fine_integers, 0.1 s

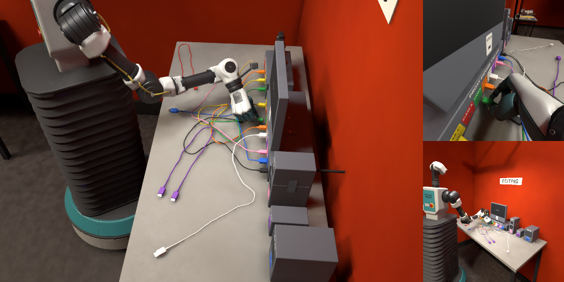R 542 -423 36, 48 -28 -83, -50 -86 0, 5, tips 16 31 124, 16 57 126, 6 45 64, -10 43 57, -21 41 52. Base. Camera -106 -1321 1089, 31 61 -73, 89 -45 0
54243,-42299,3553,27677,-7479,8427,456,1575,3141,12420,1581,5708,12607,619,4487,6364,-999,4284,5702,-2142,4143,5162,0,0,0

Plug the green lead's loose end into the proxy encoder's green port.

54249,-42340,3661,27661,-7508,8442,0,1775,4041,12220,1740,4842,12307,616,4489,6379,-1005,4282,5685,-2100,4146,5184,-4,1,0
